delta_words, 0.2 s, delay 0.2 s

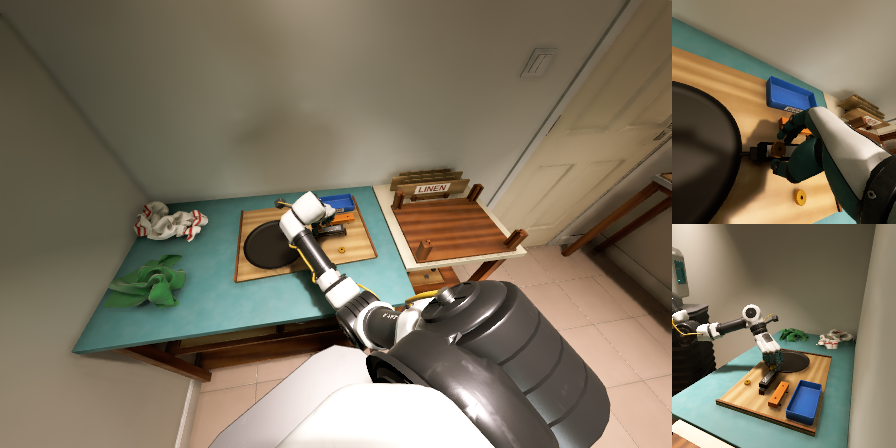R -58 615 548, -2 100 0, 26 0 96, 32, tips 15 23 124, 24 70 125, 6 70 125, -10 41 65, -22 39 58. Base. Head -38 47. Camera 1493, 1 74 67, 100 -1 0

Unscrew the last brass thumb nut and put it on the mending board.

R left 1 down 1 tipnear 1 cw 55 close 1t500500500i500499500m500500500r500499501l500500501 B500500500 E501500
